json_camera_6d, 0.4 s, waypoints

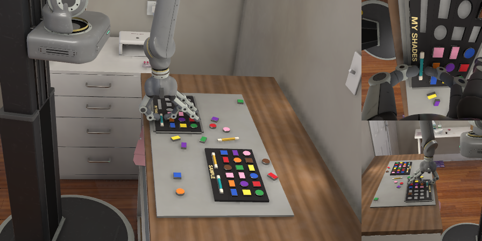R -68 -6 1701, 1 85 53, 100 -5 7, 12, tips 0 -19 157, 30 124 157, 0 17 160, -30 125 157. Base. Camera 899, 8 -85 -52
{"arm": {"position": [-0.068, -0.006, 1.701], "rotation": [-0.090, -0.523, 0.848, 0.996, -0.055, 0.072], "gripper": 0.012, "thumb": [0.000, -0.019, 0.157], "index": [0.030, 0.124, 0.157], "middle": [0.000, 0.017, 0.160], "ring": [-0.030, 0.125, 0.157]}, "base": [0.000, 0.000, 0.000]}

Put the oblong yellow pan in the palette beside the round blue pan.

{"arm": {"position": [-0.065, -0.016, 1.691], "rotation": [-0.056, -0.521, 0.852, 0.998, -0.037, 0.043], "gripper": 0.021, "thumb": [0.000, -0.024, 0.157], "index": [0.030, 0.124, 0.157], "middle": [0.000, 0.022, 0.160], "ring": [-0.030, 0.125, 0.157]}, "base": [0.000, 0.000, 0.000]}
